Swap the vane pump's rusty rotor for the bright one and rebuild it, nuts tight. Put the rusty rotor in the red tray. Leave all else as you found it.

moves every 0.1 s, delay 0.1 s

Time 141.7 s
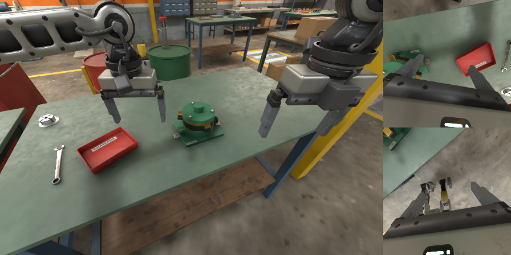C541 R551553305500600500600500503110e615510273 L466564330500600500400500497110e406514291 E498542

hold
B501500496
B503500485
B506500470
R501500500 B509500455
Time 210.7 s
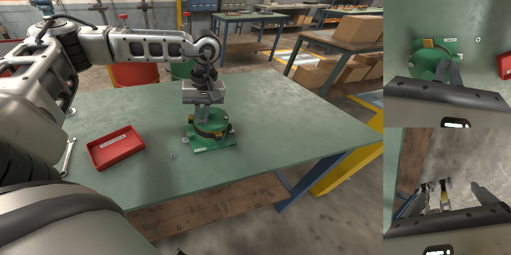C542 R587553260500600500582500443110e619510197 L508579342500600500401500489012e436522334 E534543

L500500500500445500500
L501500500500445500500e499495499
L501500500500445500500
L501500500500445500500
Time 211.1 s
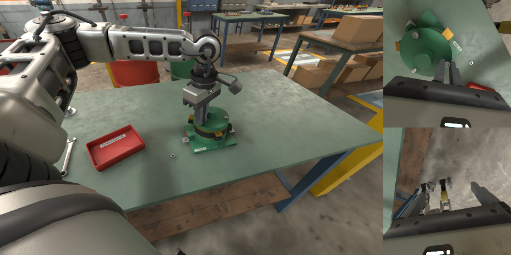C542 R587552260500600500582500443110e619509197 L508578342500600500441500419012e437520334 E534543

L501500500500445499500
L501500500501445499500
L501500501501445500500e500497500
L501500501500445500500
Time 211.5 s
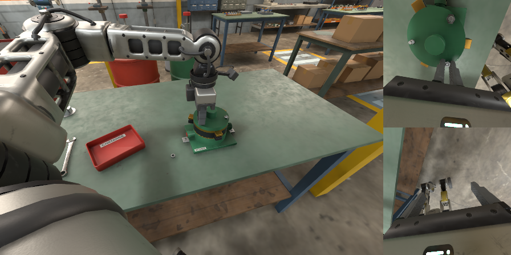C542 R587552260500600500582500443110e619509197 L508578342500600500521500402012e436519334 E534543

L501500501500445499500
L501500501500445499500e500495499
L501500501500445500500
L501500501501445500500
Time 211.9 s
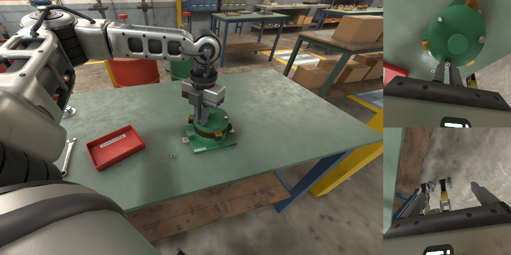C542 R587553260500600500582500443110e619510197 L508578342500600500587500450012e436518333 E534543

L501500501501445500500
L500500501500445500500
L500500501500445500500
L500500501500448500500e499495499
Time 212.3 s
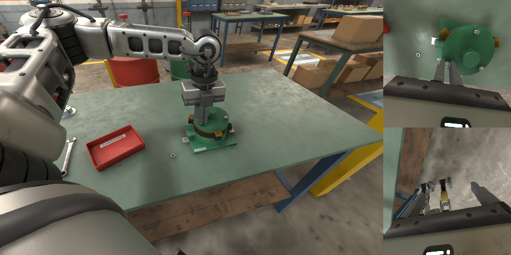C542 R587552260500600500582500443110e619510197 L508578342500600500595500531012e437517333 E534543

L500498501500468500500
L500497501500489500500
hold
hold
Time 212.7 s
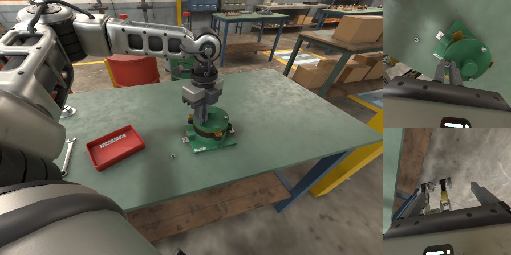C542 R587552260500600500582500443110e619510197 L508578342500600500576500565012e437516333 E534543

L500499501
hold
L500498501
L500491501
L500484500501502500500
L498483497500509500500
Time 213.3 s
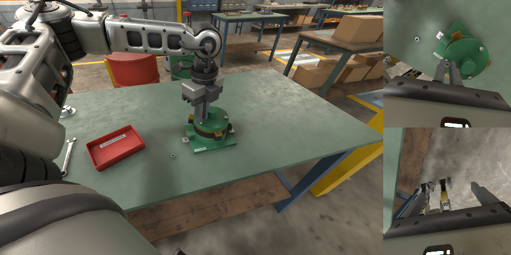C542 R587552260500600500582500443110e619510197 L508575342500600500576500565012e437515333 E534543

L497487494500518500500
L495495489500532500500
L493502486500545501500
L492506485500550501500
